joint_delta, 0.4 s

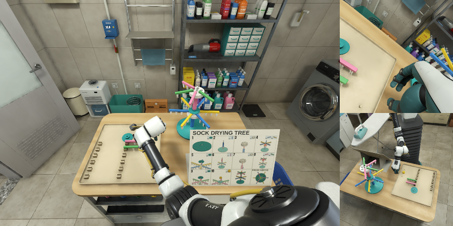R joints 23 -5 78 -24 -69 33, 564 -246 133, 0 0 -100, 87 -50 0, 21, tips 15 29 124, 24 65 126, 6 64 125, -10 40 66, -22 39 60. Torso joints 440. Base. Head -30 42. Camera 65 -45 790, 64 -37 -67, -50 -87 0

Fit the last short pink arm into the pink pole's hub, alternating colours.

R505494491491502502501t500500500i500500500r500500500l500500500 B529530502
